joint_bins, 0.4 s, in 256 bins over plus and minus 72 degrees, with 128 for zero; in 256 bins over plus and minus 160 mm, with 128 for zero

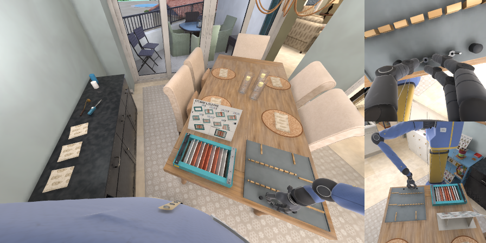R joints 72 70 -124 113 -43 -24 -127, 444 -485 30, 1 0 -100, -32 -95 0, 19, tips 0 -26 176, 15 25 178, -15 7 176. Torso joints 928. Base. Camera 127 18 976, 61 24 -76, 35 -94 -1

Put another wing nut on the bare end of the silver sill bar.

130 130 129 131 124 128 131 5 128 132 126 128 124 126 128 125 127 128 128 128 128
